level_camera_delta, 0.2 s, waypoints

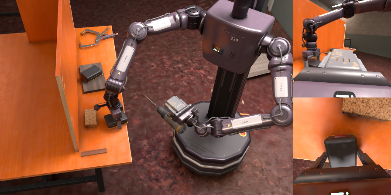R -145 1387 1117, 6 100 3, -40 0 92, 95. L 144 1217 1097, -67 -12 74, 74 0 67, 62. Camera 1423, 1 73 68, 100 -1 0

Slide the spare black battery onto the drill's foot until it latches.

R501499500500500500460 L500498500500500500490
